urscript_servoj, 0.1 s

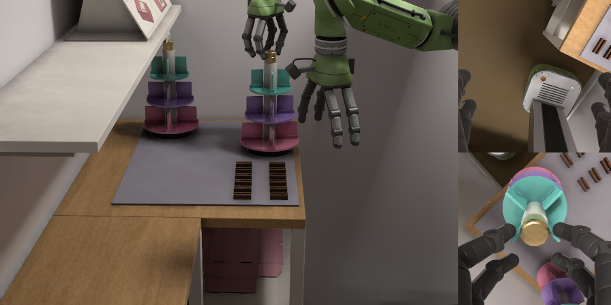R joints -3 -17 87 39 125 142 83, 502 -176 266, 0 0 -100, 71 70 0, 37, tips 19 -26 147, 18 27 147, -18 26 147, -18 -26 146. L joints 17 -30 79 62 122 146 -147, 431 301 232, 0 0 -100, 30 -95 0, 126, tips 18 74 147, 18 -74 147, -18 -74 147, -18 74 147. Torso joints 846. Base. Camera 694 1625 721, -5 -93 -37, -100 6 -1
servoj([-0.0492, -0.2917, 1.5209, 0.6881, 2.1767, 2.4772, 1.4438]) # right
rq_move(180) # right
set_thumb([0.019, -0.026, 0.147]) # right
set_index([0.018, 0.027, 0.147]) # right
set_middle([-0.018, 0.026, 0.147]) # right
set_ring([-0.018, -0.026, 0.146]) # right
servoj([0.2891, -0.5234, 1.3864, 1.0862, 2.1261, 2.5434, -2.5713]) # left
rq_move(0) # left
set_thumb([0.018, 0.074, 0.147]) # left
set_index([0.018, -0.074, 0.147]) # left
set_middle([-0.018, -0.074, 0.147]) # left
set_ring([-0.018, 0.074, 0.147]) # left
set_torso([0.846])
set_base([0.000, 0.000, 0.0000])

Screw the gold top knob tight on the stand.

servoj([-0.0683, -0.2695, 1.5151, 0.6752, 2.1767, 2.4748, 0.9497]) # right
rq_move(181) # right
set_thumb([0.019, -0.027, 0.146]) # right
servoj([0.2893, -0.5261, 1.3954, 1.0826, 2.1202, 2.5508, -2.5771]) # left
set_torso([0.844])
